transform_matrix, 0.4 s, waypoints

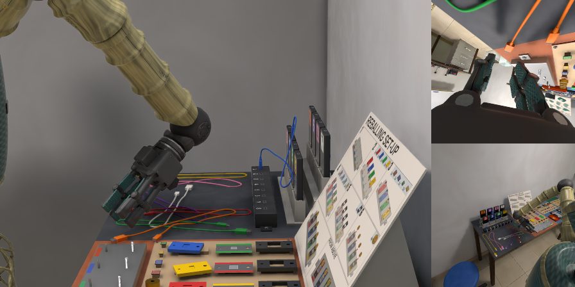R 423 -519 62, -70 -34 -62, 44 -90 -1, 42. Base. Camera 284 -1889 521, 23 94 -23, 97 -24 -3
matrix: 0.559 0.437 -0.705 0.423 0.278 -0.899 -0.338 -0.519 -0.781 -0.007 -0.624 0.062; gripper: 0.042
base: 0.000 0.000 0.000

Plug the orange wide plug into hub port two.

matrix: 0.421 0.420 -0.804 0.427 0.200 -0.907 -0.370 -0.518 -0.885 -0.006 -0.466 0.031; gripper: 0.026
